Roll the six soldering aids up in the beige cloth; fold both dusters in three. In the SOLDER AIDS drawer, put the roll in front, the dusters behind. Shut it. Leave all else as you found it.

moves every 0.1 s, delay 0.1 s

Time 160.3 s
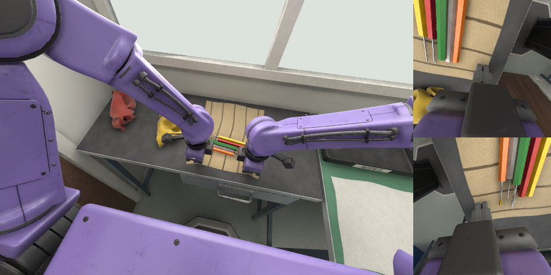C557 R535641302500600500521500598004e603545277 L494641311500600500480500402003e455515289 E512558

R500501500500500500495 L500501500500500500495
hold
hold
hold
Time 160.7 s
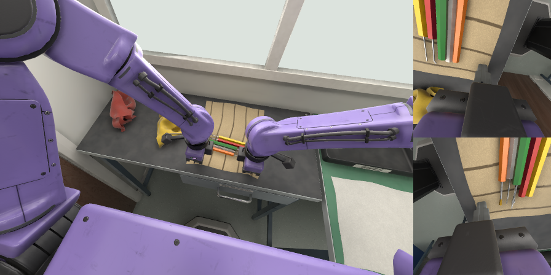C557 R535641302500600500521500598000e603545277 L494641311500600500480500402000e455515289 E512558

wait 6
R503496501500500500517 L498496503500501500517
R505492502500500500531 L497492505500501500531
R508491503 L496491507
R508492504500500500513 L496493507500500500513
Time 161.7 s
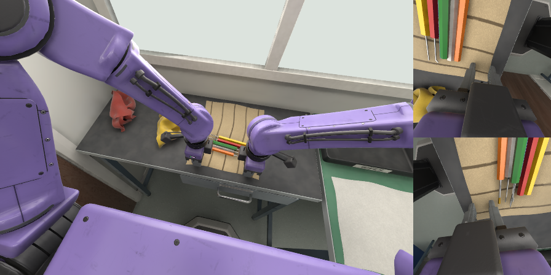C557 R536640302500600500521500598031e604544275 L493639312500600500479500402031e453514288 E512558

R509496505 L496496508
R510498505500500500512e509504495 L496498509500500500512
R510500505 L496499509
R509500505 L496500508
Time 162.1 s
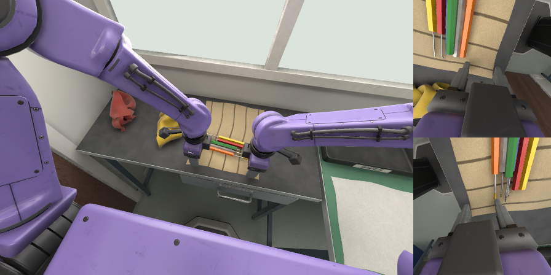C557 R539639304500600500521500598056e607545274 L492639314500600500479500402056e451514289 E512558

R507500504
hold
hold
L500500501
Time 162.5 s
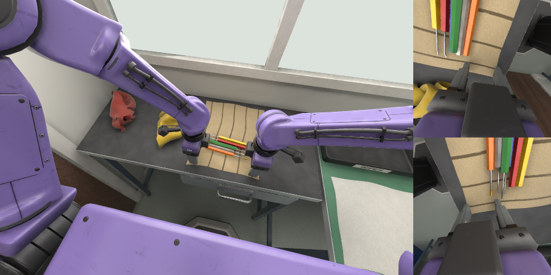C557 R541639305500600500521500598056e608546273 L491639316500600500479500402056e451515290 E512558

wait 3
R499503500 L500503500
R499506500 L500506499
R499509499 L500509499
R499510499 L500509499
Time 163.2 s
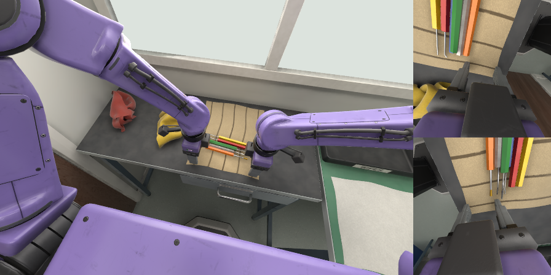C557 R540640305500600500521500598056e608546274 L491640316500600500479500402056e452515291 E512558

L500507500
hold
R500502500
hold
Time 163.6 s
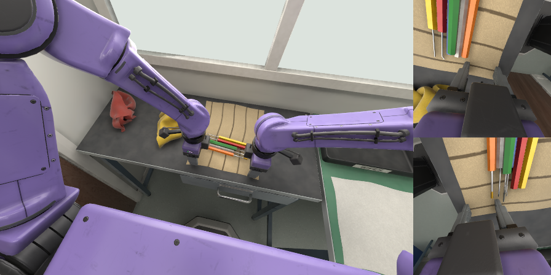C557 R540641305500600500521500598056e607547275 L491642316500600500479500402056e453516292 E512558

hold
R501502501500500500492 L500502501500500500493
R501502503500500500490 L500502503500500500490
R501502504500500500495 L501502504500500500494
R501502505500500500490 L501502505500500500490
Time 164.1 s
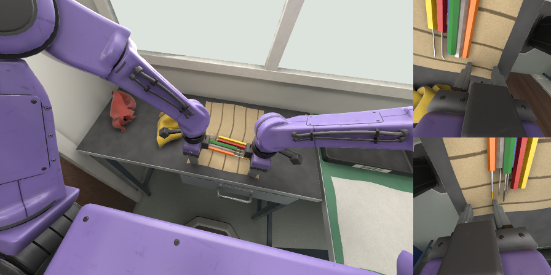C557 R540641306500600500521500598044e607547275 L491641316500600500479500402044e453516292 E512558

R502502506 L501502506
R502502506500500500496 L501502506500500500496
R502502506 L501502507
R502502506500500500494 L501502506500500500494
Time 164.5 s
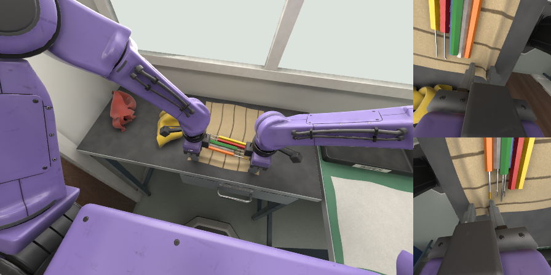C557 R541641307500600500521500598032e607547275 L492642318500600500479500402032e453517293 E512558

R502502507 L502502506
R502502506 L502502506
R501502506
R501502504 L501502504
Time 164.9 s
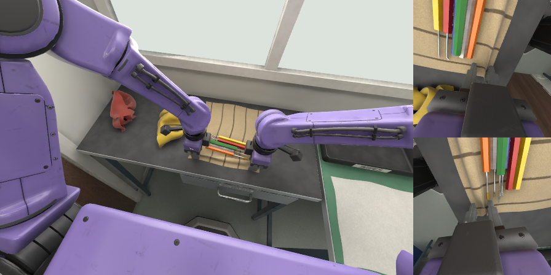C557 R541641308500600500521500598026e607547275 L492641319500600500479500402027e453517294 E512558

hold
hold
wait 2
R501502502503500499500 L500502502503500499500
R500502502505500499500 L500502502505500499500
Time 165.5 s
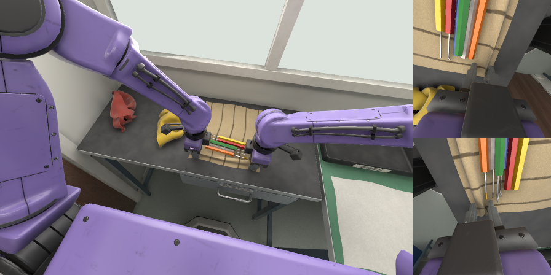C557 R541641309500600500521500598027e607547275 L492641319500600500479500402027e453517293 E512558

R500501502507500498500 L500501502508500498500
R500501502508500498493e501498498 L500501502508500498493
R500502501 L500502501506500498495
R500502500504500499495 L500502500504500499496
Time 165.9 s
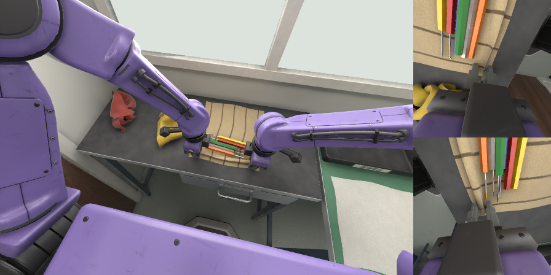C557 R541641308502600507521492597020e607546275 L492641319502600508479508403022e456515289 E512558

R500503499 L499503498
R500503498501500500494 L499503498501500500494
R500503497 L499503497
R500503497500500500496 L499503497500500500497
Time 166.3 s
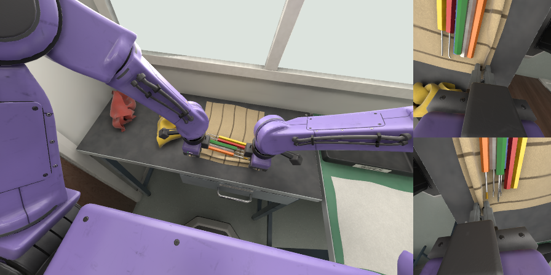C557 R541641308502600509521491597010e607546274 L492641318502600509479509403010e457514288 E512558

R499503496 L499503496
R499503495 L499502496500500500495
R499503494
R499503494 L499502495
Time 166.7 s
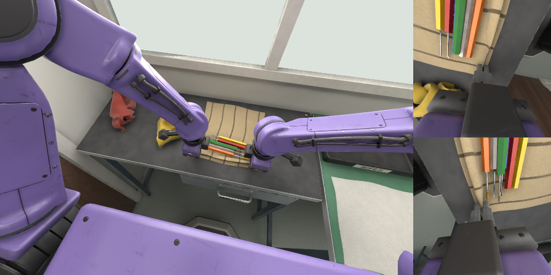C557 R541641307502600510521490597008e607545273 L492641317502600509479509403002e457514286 E512558

R499503494
hold
hold
hold
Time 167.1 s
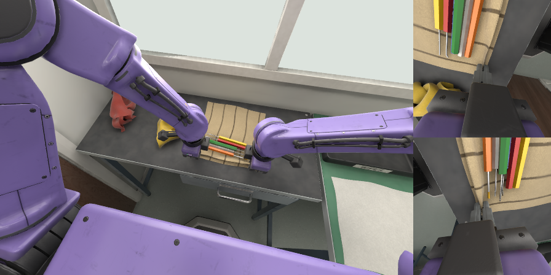C557 R540641306502600510521490597008e607545273 L492641317502600509479510403002e457513286 E512558

hold
R499499495 L499498496
R499496493498500500500 L498495494
R498494490 L498494490
R497494488 L497494488
R497497485 L497497485499500501500
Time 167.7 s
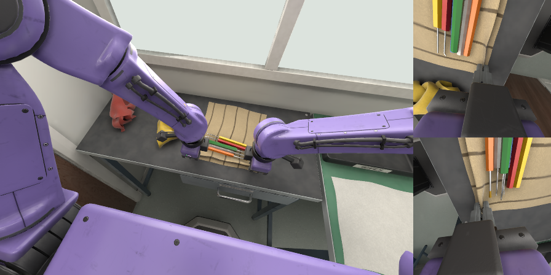C557 R540640304502600508521492597008e607544273 L491640314502600509479509403002e456512284 E512558

R497499484 L496499485
R497500484 L496500484
R496500483 L496500484
R496500483e501499499 L496500483
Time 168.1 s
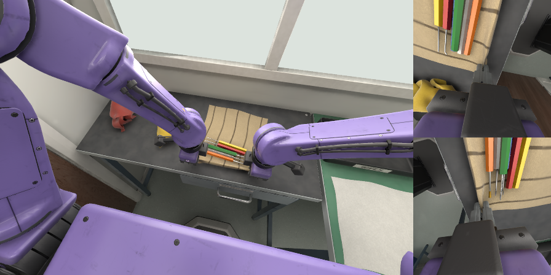C557 R539639299502600508521492597007e607542272 L490639310501600508479508403002e456511281 E512558

R496500483 L496500483
R496500483 L495500483
R497500484 L496500484
R497500488 L496500488
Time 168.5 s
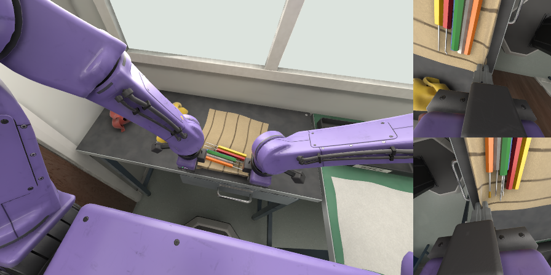C557 R538639293502600508521492597004e607541272 L489639304501600508479508403002e457509278 E512558

L498500493
hold
hold
hold
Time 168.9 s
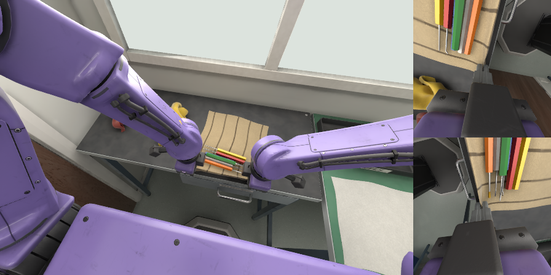C557 R537639292502600508521492597004e606541272 L488639303501600508479508403002e457509277 E512558

R500496501498500501500 L501497501498500500500
R500492502496501501500 L502494503496501501500
R501489504495501502500 L503490506495501501500
R501488505494501502495 L503489507494501501500
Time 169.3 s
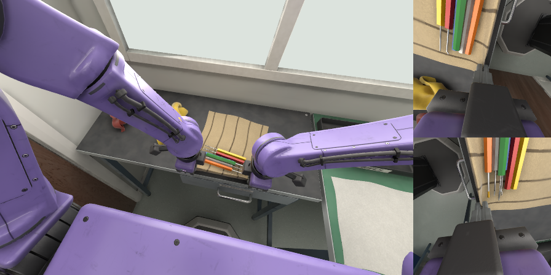C557 R537637292501600505522495597004e607541271 L489638303501600505478505403002e454509279 E512558

R501489506494501502500 L504489509494501501500
R501490506494502502500 L504491509494502501500
R501493507494502502500 L504493511494502502500
R502495507494502501500 L504496512494502502500
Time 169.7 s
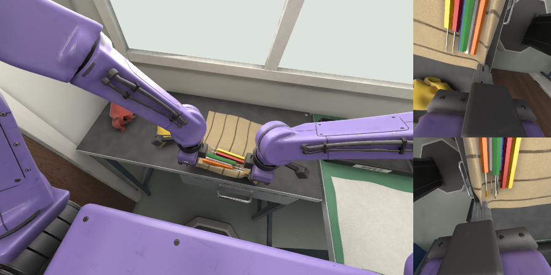C557 R538634295499600498524502597003e609541270 L490634307500600498476498403002e448511284 E512558

R502498508493502501500 L504498512494501502500
R503499508493502502500 L504499513494501502500
R503500508493501502500 L504499513494501502500
R503499508494501502500 L504499513494502502500
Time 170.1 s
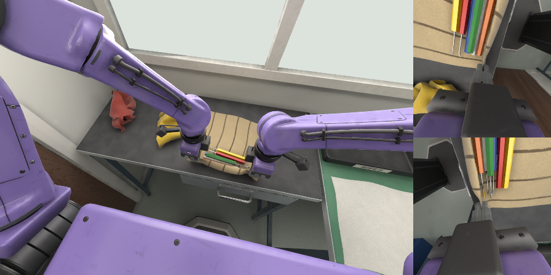C557 R539634297497600491525509596003e609543270 L491634310498600492475492403002e446514289 E512558

R503499509494501502500 L504499513494502501500
R503499508494502502500 L503499513494502501500
R502500508494502502500 L503499513494502501500
R503500508494502501500 L503500513494502502500
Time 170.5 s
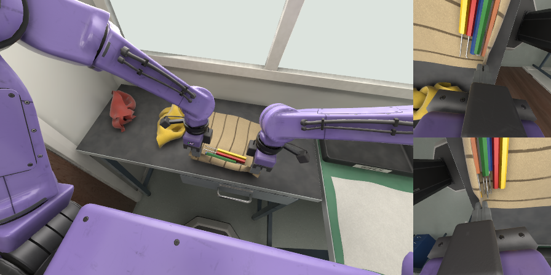C557 R539633300495599484526517595003e609544271 L492633315496599485473484405002e445517294 E512558

R503499508494502501500 L504500513494502502500
R503499509494502502500 L504499513494501502500
R503499509494502502500 L504499513494501502500
R502500508494501502500e500509505 L504499512494501502500
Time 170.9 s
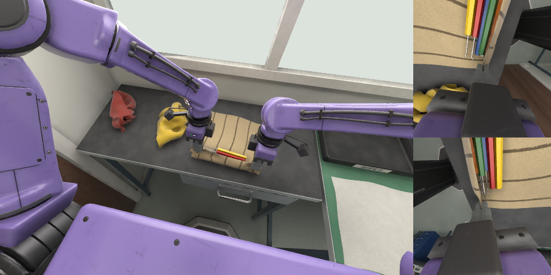C557 R540633302493597479528523593003e609546272 L493633319494598479472478406002e446521298 E512558

hold
R501500503 L501500505497501501500
hold
L500500500
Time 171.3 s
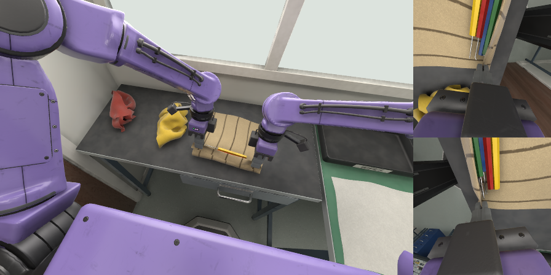C557 R541633304492597475528526592003e609547273 L494633321492597475472474408002e446523300 E512558

hold
R500500500499500500500
hold
hold
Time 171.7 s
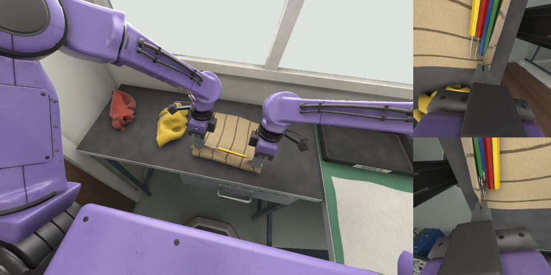C557 R541633304492596475528526592003e609547273 L494633321492597475472474408002e446524301 E512558

hold
R501500503497501501500 L501500503497500501500
R501501506494501502500 L502501507494500502500
R502501508491501503500 L503501510491501502500
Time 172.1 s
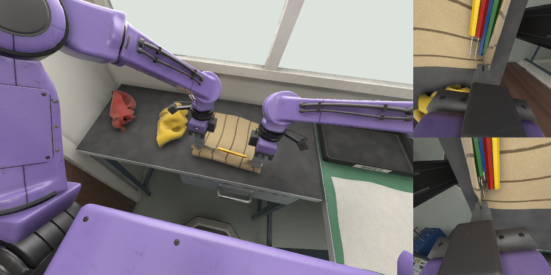C557 R541633305491596473528529592003e609548274 L494633322492596473472472408002e447525302 E512558

R502502510490500503500 L504502511490501503500
R503502510490501503500 L503501511490501503500
R503501509490500503500 L503501510490501503500
R503501509490501503500 L503501511490501503500
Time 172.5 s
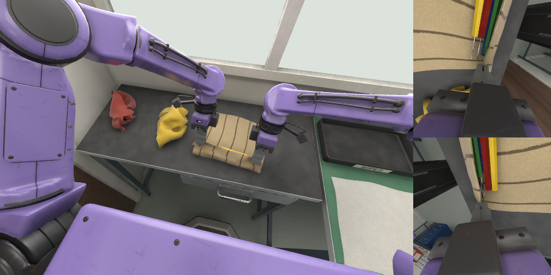C557 R542634307488592462528539588003e607551277 L495634325488592463472461412002e449530306 E512558

R503501509490501503500 L503502511490500503500
R503502509490501503500 L503502512490500504500
R503502509490500503500 L503501511490500504500
R503501509490500503500 L504501511490500504500
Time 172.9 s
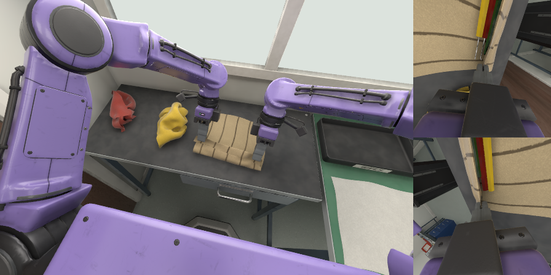C557 R543634310485587453527550582003e604554280 L496634328485587453473450417002e453537310 E512558

R502501509491500503500 L503501510491501503500
L502501508
R501501504496501502500
R500500501
